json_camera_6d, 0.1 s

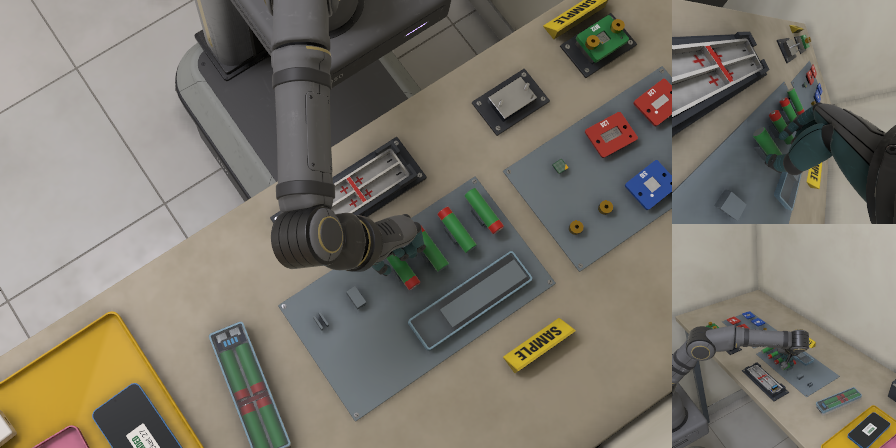R 81 46 1225, 16 51 84, 83 -53 16, 16, tips 13 20 104, 12 59 105, 5 36 62. Base. Camera 1230, 0 -28 -96
{"arm": {"position": [0.081, 0.046, 1.225], "rotation": [-0.530, -0.677, 0.512, 0.832, -0.531, 0.159], "gripper": 0.016, "thumb": [0.013, 0.020, 0.104], "index": [0.012, 0.059, 0.105], "middle": [0.005, 0.036, 0.062]}, "base": [0.000, 0.000, 0.000]}

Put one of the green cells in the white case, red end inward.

{"arm": {"position": [0.084, 0.054, 1.237], "rotation": [-0.529, -0.677, 0.512, 0.833, -0.530, 0.160], "gripper": 0.016, "thumb": [0.013, 0.019, 0.104], "index": [0.012, 0.059, 0.105], "middle": [0.005, 0.036, 0.063]}, "base": [0.000, 0.000, 0.000]}
